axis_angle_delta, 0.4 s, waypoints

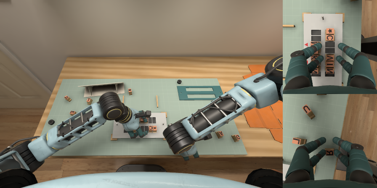R 236 -195 847, 8 -41 -91, -98 -19 0, 14, tips 19 -16 130, 19 14 130, -19 17 131, -19 -17 131. L 314 0 860, 0 -42 -91, -100 -1 0, 38, tips 19 27 131, 19 -27 131, -19 -24 131, -19 25 130. Base. Head 0 57. Camera 122 0 1429, 54 0 -84, 0 -100 0

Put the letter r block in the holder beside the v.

right position: 0.1 0.1 3.3; rotation: 0.03 0.02 -1.00 2.0; gripper: 0.0; thumb: 0.0 0.5 -0.1; index: 0.0 -0.6 -0.2; middle: 0.0 -1.0 -0.4; ring: 0.0 1.0 -0.4
left position: 0.7 1.9 2.7; rotation: 0.00 -0.01 -1.00 5.9; gripper: 3.8; thumb: 0.0 0.0 0.0; index: 0.0 0.0 0.0; middle: 0.0 -0.2 0.1; ring: 0.0 0.2 0.1
